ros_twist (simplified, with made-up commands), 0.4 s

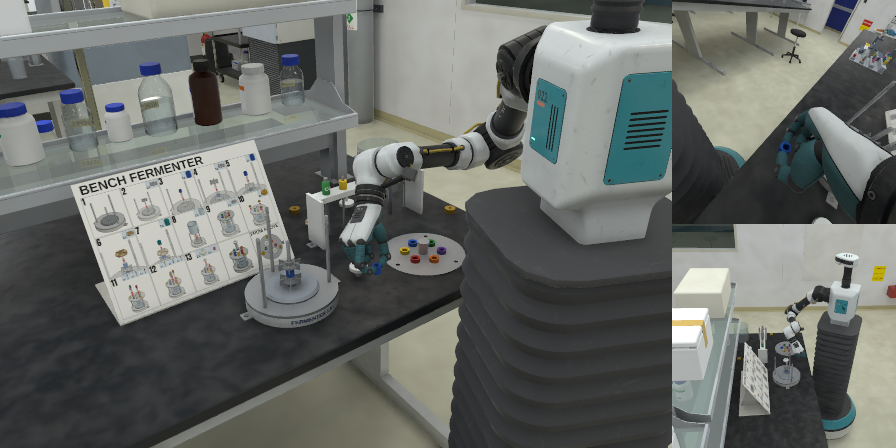R 282 -199 89, -24 30 -92, 76 65 2, 5, tips 18 32 106, 18 60 108, 6 44 66, -10 40 59, -21 40 53. Base. Camera 496 752 710, -12 -88 -46, -99 16 -4

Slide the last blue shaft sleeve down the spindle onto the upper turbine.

twist: {linear: {x: 0.136, y: 0.012, z: 0.164}, angular: {x: 0.02, y: 0.02, z: -0.23}}
gripper: {position: 0.000}
thumb: {thumb_x: 0.000, thumb_y: 0.000, thumb_z: 0.000}
index: {index_x: 0.000, index_y: 0.000, index_z: 0.000}
middle: {middle_x: 0.000, middle_y: 0.003, middle_z: -0.008}
ring: {ring_x: -0.002, ring_y: 0.004, ring_z: -0.003}
little: {little_x: 0.000, little_y: 0.002, little_z: -0.005}
cmd_vel: {linear: {x: 0.000, y: 0.000}, angular: {z: 0.000}}
